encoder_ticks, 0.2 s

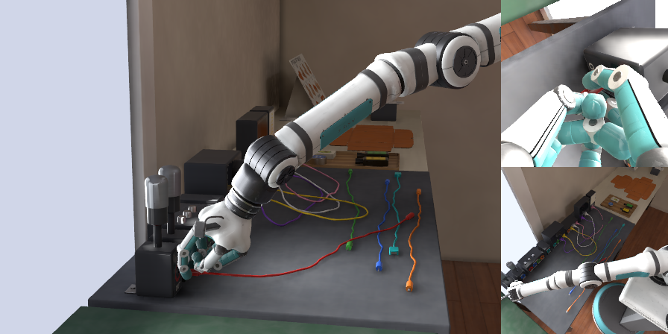R joints -40 96 21 146 -42 -45, 752 462 38, 55 -3 -84, 23 -96 18, 19, tips 0 18 125, 11 -5 144, 4 15 146, 16 -10 102, 23 8 79. Torso joints 813. Base. Camera 407 1730 519, 18 -96 -21, -98 -19 0
1591,3143,2289,3711,1571,1536,19,0,18,125,11,-5,144,4,15,146,16,-10,102,23,8,79,813,0,0,2048

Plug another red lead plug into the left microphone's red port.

1594,3190,2200,3736,1537,1500,26,0,34,96,3,12,135,8,-4,138,13,-17,94,20,7,94,812,0,0,2048
